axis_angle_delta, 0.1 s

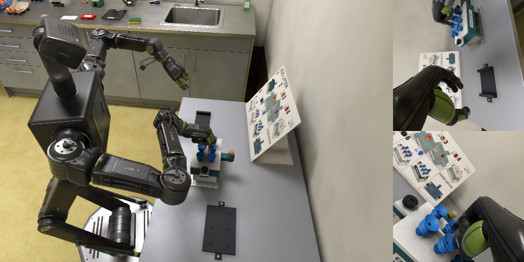R 494 -43 147, 40 -21 -89, 91 -2 41, 0, tips 21 44 80, 16 57 127, 6 43 75, -10 40 66, -22 38 60. L 427 329 201, 50 18 -85, -34 94 0, 39, tips 16 -20 124, 23 -73 125, 7 -74 125, -10 -40 66, -21 -39 59. Base. Camera 333 -746 938, 11 71 -70, 99 -14 1

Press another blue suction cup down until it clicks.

right position: 0.7 -0.2 -0.1; rotation: -0.19 0.98 0.09 2.6; thumb: -0.1 0.0 0.0; index: 0.3 -1.9 -0.7; middle: 0.0 0.0 0.0; ring: 0.0 0.0 0.0; little: 0.0 0.0 0.0
left position: 0.3 0.0 -0.1; gripper: 3.8; thumb: 0.1 0.0 0.0; index: 0.0 0.1 0.0; middle: 0.0 0.1 0.0; ring: 0.0 0.0 0.0; little: 0.0 0.0 0.0
base: 0.0 0.0 0.0
